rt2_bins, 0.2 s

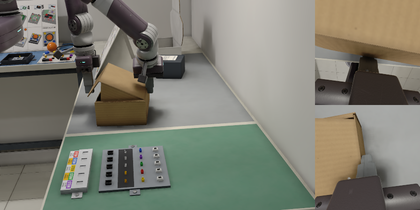R 582 35 73, -1 47 -88, 100 4 1, 0. L 377 34 76, 3 1 -100, 3 -100 0, 0. Base. Camera 674 -1298 513, -5 93 -35, 100 4 -4

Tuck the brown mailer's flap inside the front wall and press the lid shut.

0 128 128 128 128 128 128 255 142 128 141 128 128 128 255 128 128 128
